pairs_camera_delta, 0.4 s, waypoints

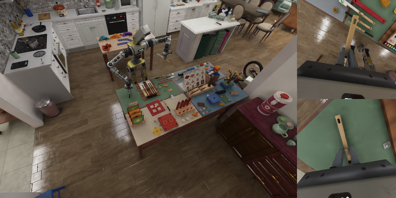R -276 -118 1800, -3 60 80, 100 -4 7, 21. L 251 -608 1868, -2 60 80, -77 50 -39, 11. Base. Camera 1407, 3 -60 -80

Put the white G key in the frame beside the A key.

R: position x=+0 y=+0 z=+0 rotation rx=+0.0 ry=-0.3 rz=-0.4 grip=-21 | L: position x=+0 y=+0 z=+0 rotation rx=+0.0 ry=-0.2 rz=-0.3 grip=-11 | base forward=+0 left=+0 turn_left=+0.0
